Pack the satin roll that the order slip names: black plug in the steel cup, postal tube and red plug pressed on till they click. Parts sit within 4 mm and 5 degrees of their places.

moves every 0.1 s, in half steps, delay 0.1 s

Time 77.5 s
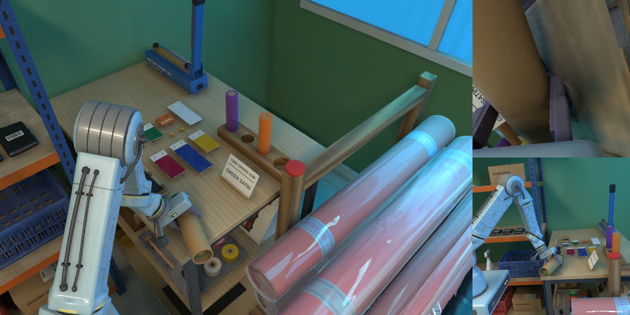C544 R462725409550586510420550467054e446607373

hold
R500500500
hold
hold
R500502500
R500504500
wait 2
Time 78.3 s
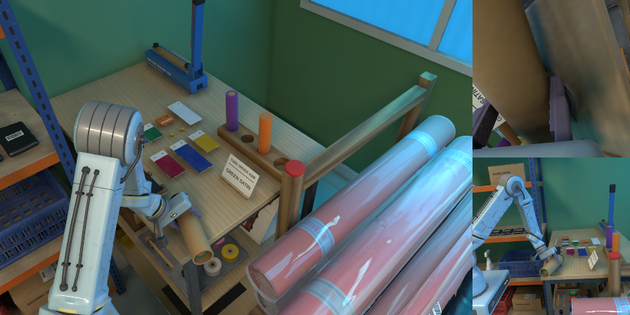C544 R462726409550586510420550468054e446607374

hold
hold
hold
R500502500
hold
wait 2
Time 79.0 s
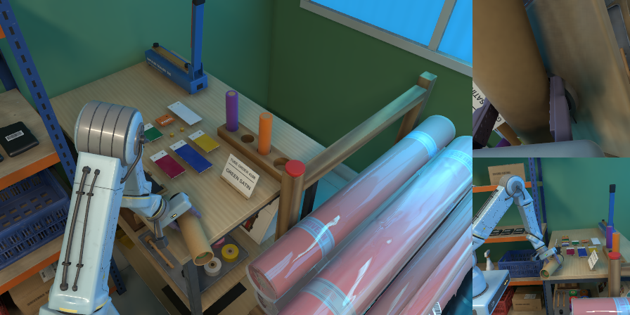C544 R462726409550586510420550468054e446607374

R500502498
hold
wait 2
R500502500
hold
hold
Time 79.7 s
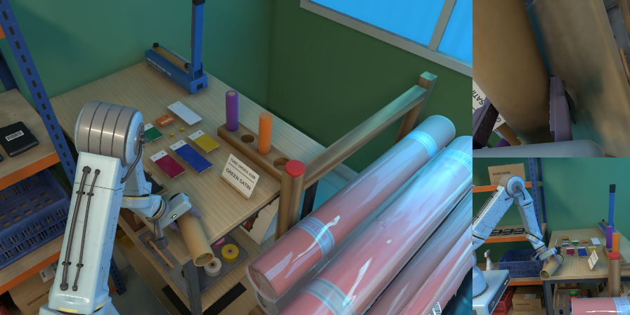C544 R462726409550586510420550468054e446608374

R500504500
hold
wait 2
R502502498495502497500
R501498496491502495500
R501496494491504495500
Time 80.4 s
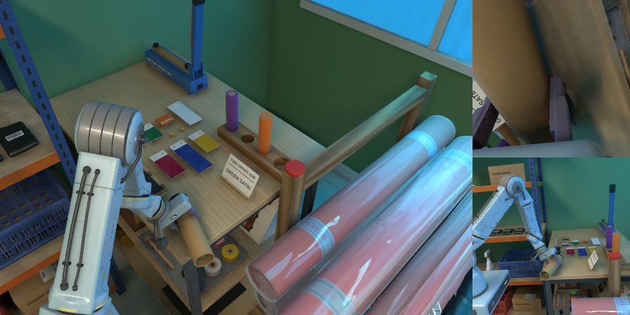C544 R462727409550586509420550468054e446608375

R503494491491504497500
R505496491
R505498491496500499500
R504500489498502498500
R504500489498502498500
